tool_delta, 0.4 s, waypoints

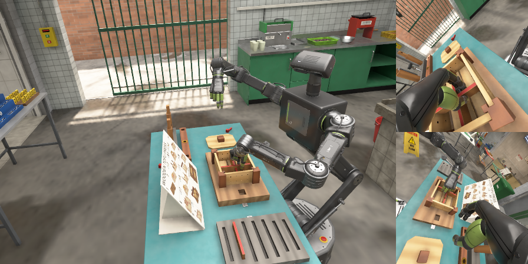R 90 596 1352, 0 100 0, -13 0 -99, 46, tips 15 16 124, 24 77 125, 6 77 125, -10 40 66, -21 39 59. L 168 817 1070, -3 100 -2, 10 -2 -99, 5, tips 15 -36 124, 24 -56 126, 7 -56 125, -10 -42 56, -22 -42 51. Base. Camera 903, -3 49 87, 100 6 0

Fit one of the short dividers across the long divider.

R500500500499499500501t500499500i500500500m500500500r500500500l500500499 L500500512501501500495t501496499i500502499m500502499r500501501l500500500 B500500500
